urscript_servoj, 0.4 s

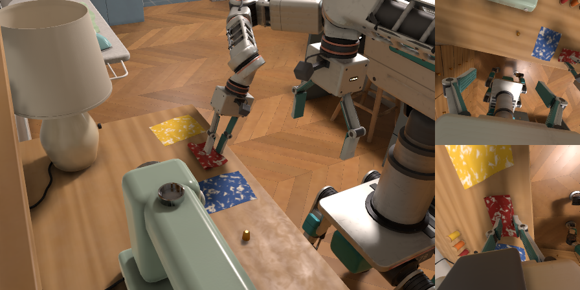R joints 87 56 -89 123 -147 94 -50, 556 -278 788, 33 1 -94, -94 -3 -33, 30. L joints 126 21 -93 100 -102 113 -138, 495 68 1029, 0 0 -100, 0 -100 0, 144. Torso joints 202. Camera 979 562 1483, -37 -72 -59, -90 44 3
servoj([1.5239, 0.9859, -1.5492, 2.1468, -2.5711, 1.6329, -0.8789]) # right
rq_move(202) # right
servoj([2.1966, 0.3718, -1.6186, 1.7506, -1.7829, 1.9667, -2.4063]) # left
rq_move(0) # left
set_torso([0.202])

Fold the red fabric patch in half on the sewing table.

servoj([1.6223, 0.8114, -1.5658, 1.7721, -2.2540, 1.8070, -1.1999]) # right
servoj([2.1968, 0.3710, -1.6184, 1.7503, -1.7829, 1.9668, -2.4060]) # left
